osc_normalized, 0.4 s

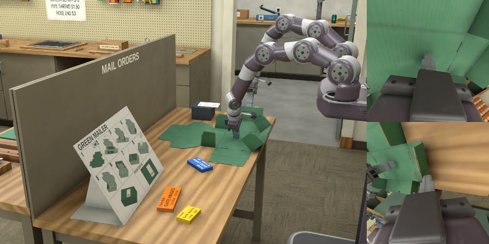R 492 -229 103, 0 39 -92, 2 -92 -39, 0. L 506 -12 16, 0 -40 -91, 0 -91 40, 0. Base. Camera 94 1822 752, 33 -88 -34, -94 -35 -1

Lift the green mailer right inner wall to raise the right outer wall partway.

[-0.008, 0.548, 0.161, -0.111, -0.009, -0.003, 1.00, 0.000, 0.002, 0.000, 0.000, 0.000, 0.000, 1.00, 0.000, 0.000, 0.000]
